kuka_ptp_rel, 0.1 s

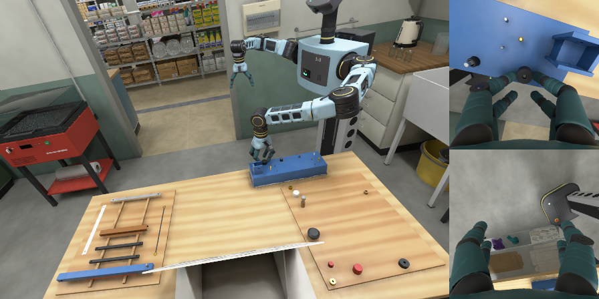R joints 114 87 -100 126 -81 100 69, 362 -341 239, 0 0 -100, -87 50 0, 112, tips 19 -66 131, 19 66 131, -19 66 131, -19 -66 131. L joints 87 37 -101 83 -90 77 44, 531 179 81, 0 -1 -100, 100 -5 0, 22, tips 19 19 131, 19 -19 131, -19 -19 131, -19 19 131. Torso joints 720. Base. Camera 925 904 770, -23 -77 -60, -91 39 -14

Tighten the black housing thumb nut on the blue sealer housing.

L: PTP_REL {A1 0.04, A2 0.78, A3 0.00, A4 1.35, A5 -0.31, A6 0.04, A7 -11.84}
L: GRIP(5.1)
L: SET_thumb({thumb_x 0.0, thumb_y 3.6, thumb_z 1.9})
L: SET_index({index_x 0.0, index_y -7.1, index_z 2.9})
L: SET_middle({middle_x 0.0, middle_y -7.0, middle_z 2.8})
L: SET_ring({ring_x 0.0, ring_y 6.3, ring_z 3.1})
